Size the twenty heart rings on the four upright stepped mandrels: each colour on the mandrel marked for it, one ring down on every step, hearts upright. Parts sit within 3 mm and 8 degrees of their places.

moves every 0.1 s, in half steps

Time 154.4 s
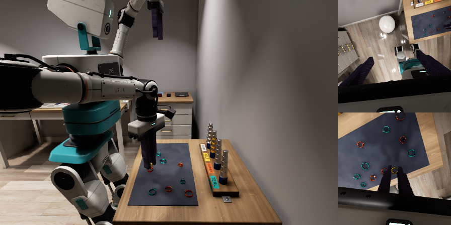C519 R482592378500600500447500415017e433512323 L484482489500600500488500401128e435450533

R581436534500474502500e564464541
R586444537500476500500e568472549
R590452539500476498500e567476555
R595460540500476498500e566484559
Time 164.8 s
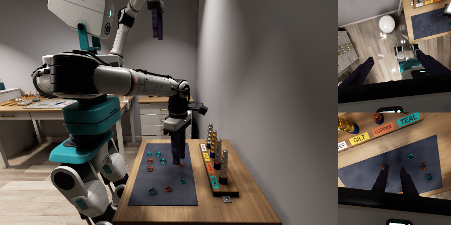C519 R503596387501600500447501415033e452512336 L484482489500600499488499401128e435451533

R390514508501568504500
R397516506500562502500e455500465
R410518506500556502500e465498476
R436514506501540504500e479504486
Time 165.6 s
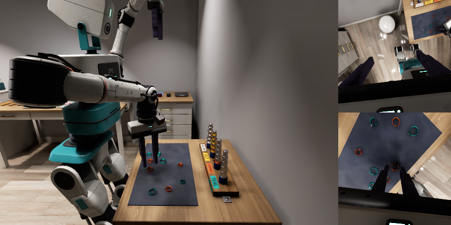C519 R478600389500600500412500453033e440513327 L484482489500600500488500401128e435450533

R500516498
R500532498
R500532500
R500524500500500500467
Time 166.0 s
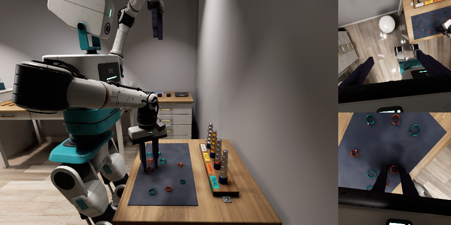C519 R478606388500600500412500453033e441516327 L484482489500600500488500401128e435450533

R500512500
hold
hold
hold
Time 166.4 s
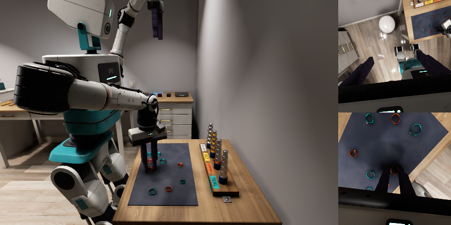C519 R478607388500600500412500453024e442516327 L484482489500600500488500401128e435450533

hold
R500498500
R500484500
R504466499500496500500
R518440499500480500500
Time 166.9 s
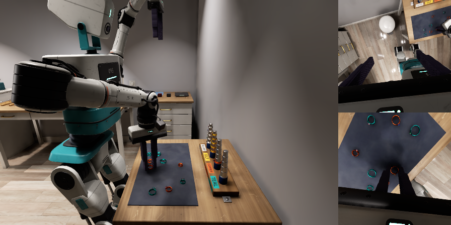C519 R478605388500600500412500453023e441515327 L484482489500600500488500401128e435450533

R536420498500466500500e501462506
R560418497500460500500
R577426496500456500500
R589436496498456500500
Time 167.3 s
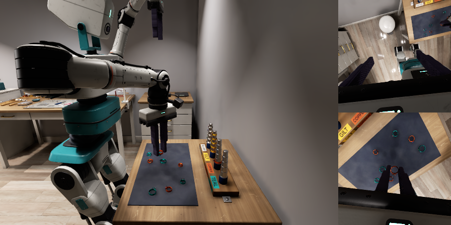C519 R491586388500600501430500429023e444508330 L484482489500600500488500401128e435451533

R595446495498456498500
R599454494500456498500e544482543
R603460494500456498500
R604466493500454498500
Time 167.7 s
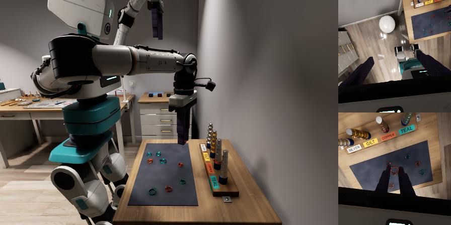C519 R512575386499600500458500409023e454504340 L484482489500600500488500401128e435450533

R606476493500454498500
R606486493500458498500
R598494492497460496500
R574498495497470496500e538506566
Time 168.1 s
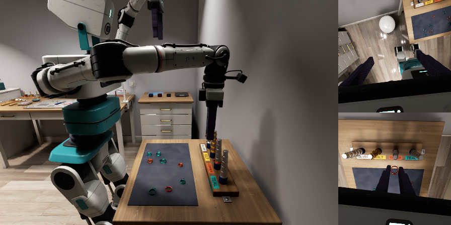C519 R532571385498600501486501401023e467507356 L484482489500600500488500401128e435450533

R548502495497482496500e525504546
R524502496e512502522
R508502499500496498500
hold
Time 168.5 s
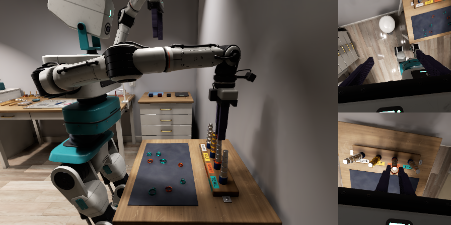C519 R541571385500600500498500400023e470507362 L484482489500600500488500401128e435450533

hold
R500516500
R500532500
R500548498
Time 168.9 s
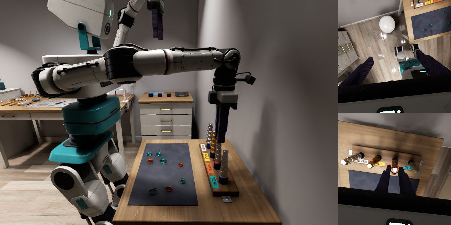C519 R541575385500600500499500400023e470509362 L484482489500600500488500401128e435450533

R502556498
R500552500
R500544500
R500536500
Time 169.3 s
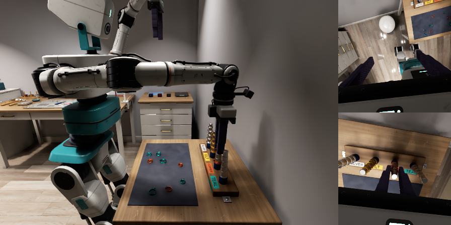C519 R541585384500600500499500400023e470515361 L484482489500600500488500401128e435450533

R500528500
R500522500
R500516500500500500511
hold
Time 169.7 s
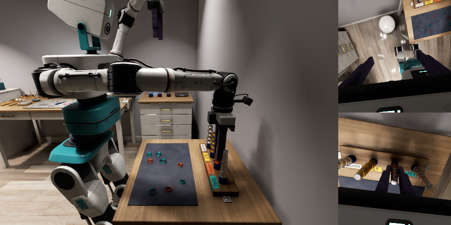C519 R541591384500600500499500400023e471517361 L484482489500600500488500401128e435450533

hold
hold
hold
hold
R490498500e494490489
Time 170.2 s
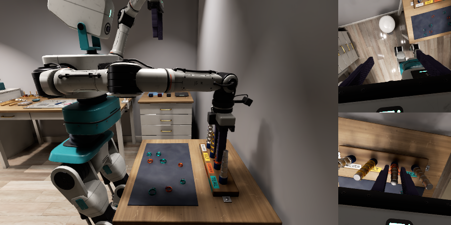C519 R541591384500600500499500400034e471517361 L484482489500600500488500401128e435450533

R474498501e485482472
R448496503
R424498508500494500497
R411502514500460500500
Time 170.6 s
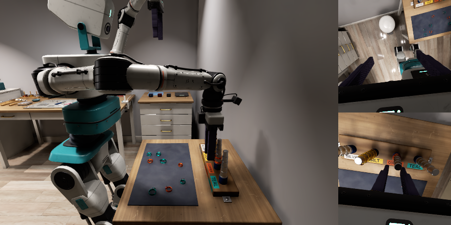C519 R531590385501600500500500400034e465514350 L484482489500600499488499401128e435450533

R404506521500422502500
R401510528500402502500e464494456
R404512530500398502500
R404516532501400504500
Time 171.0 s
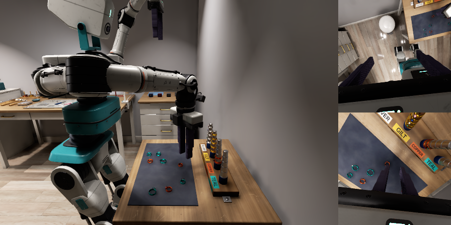C519 R512592390501600500555499416031e456513339 L484482489500600499488499401128e435450533

R404518534500400502500
R404520534500400502500e483506483
R408522533500402502500e488506488
R418522529500410502500e493506493
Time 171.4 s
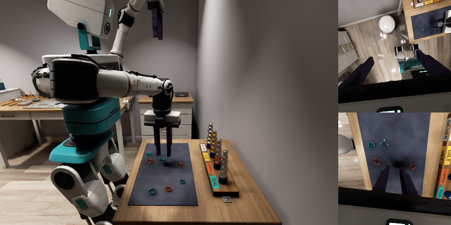C519 R491596397501600500598499478031e452515335 L484482489500600500488500401128e435450533

R429520525500424502500
R450514517500446502500
R469510510500468500500
R485506505500486500500
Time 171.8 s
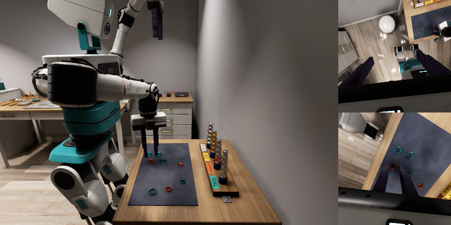C519 R477600402501600500595500531031e451516334 L484482489500600500488500401128e435450533

R496502501500496502500
hold
hold
R500516500
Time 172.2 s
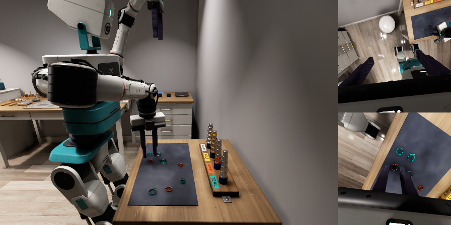C519 R477600403500600500595500533031e451516334 L484482489500600500488500401128e435450533

R500532500
R500532500
R500524500500500500469
R500512500
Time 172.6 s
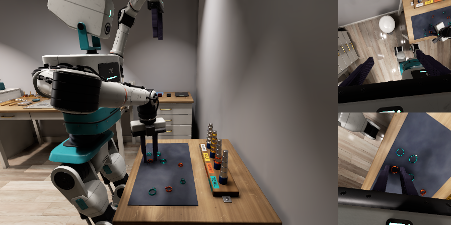C519 R477606403499600500595501532031e452519335 L484482489500600500488500401128e435450533

hold
hold
R500498500
R500488500
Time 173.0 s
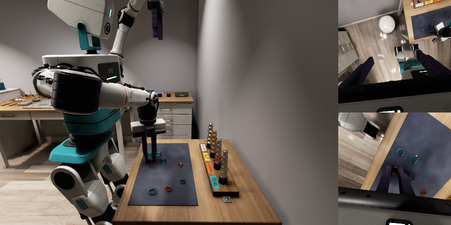C519 R477607403500600500595500532021e452520335 L484482489500600500488500401128e435450533

R502474500500504500500
R510452498500522500500
R523434494500542500500e494462499
R547428487500560500500
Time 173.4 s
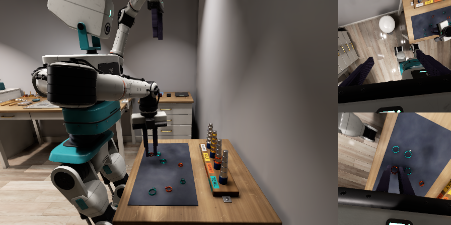C519 R478599402500600500598500521021e451514334 L484482489500600500488500401128e435451533

R566428482500570500500
R577434478498574500500
R585442476498574500500
R591450475500574500500e521478525
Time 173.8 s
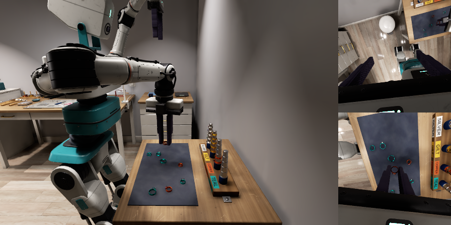C519 R493584398500600500595500468021e452509337 L484482489500600500488500401128e435451533

R595456475500574498500e524476530
R597464472500572498500e529482535
R599468472500572498500e532486541
R601476472498574498500
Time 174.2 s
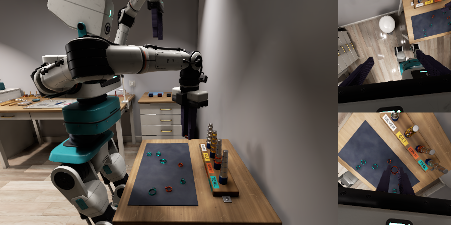C519 R517574391499600501557501418021e459505345 L484482489500600500488500401128e435450533

R601484472498572498500
R591492475500566498500
R579498477497556496500
R558502483497540496500
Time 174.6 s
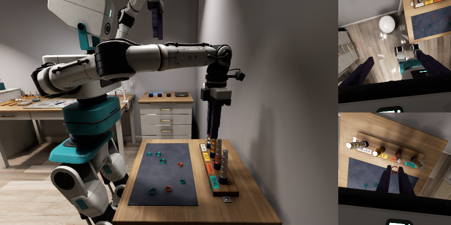C519 R537571386499600501509501400021e468506358 L484482489500600500488500401128e435450533

R535502490498524498500
R515502495500510498500
hold
hold
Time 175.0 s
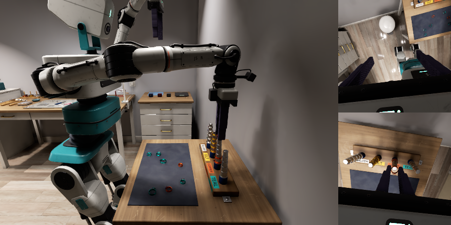C519 R541571385500600500498500400021e470507362 L484482489500600500488500401128e435450533

hold
R500516500
R500532500
R500544498e504514497
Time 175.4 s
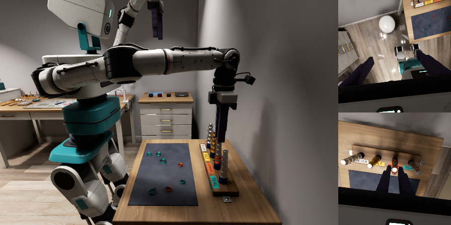C519 R541574385500600500498500400021e470509361 L484482489500600500488500401128e435450533

R502550498
R500546502
R500536500
R500524500
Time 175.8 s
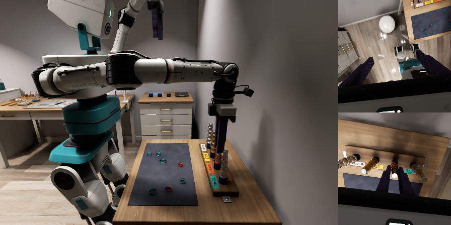C519 R541583385500600500498500400021e470513361 L484482489500600500488500401128e435451533

R500516500500500500511
R500508500
R500504500
hold
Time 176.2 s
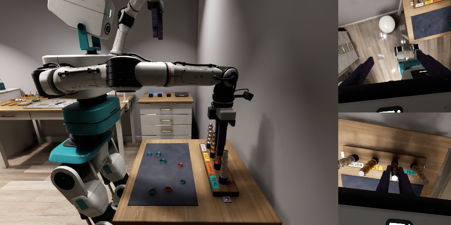C519 R541587385500600500499500400021e470514361 L484482489500600500488500401128e435451533

hold
hold
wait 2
R486498501
R465496500500500500497
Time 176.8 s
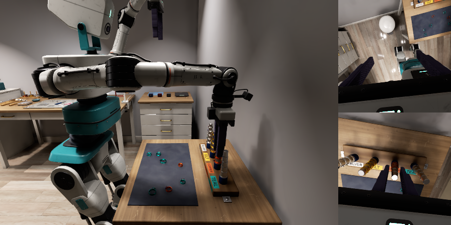C519 R540587385500600500498500400032e470513359 L484482489500600500488500401128e435451533

R438498493500502500500e465480439
R416502483500504500500
R407512468500510502500
R406524452500514502500
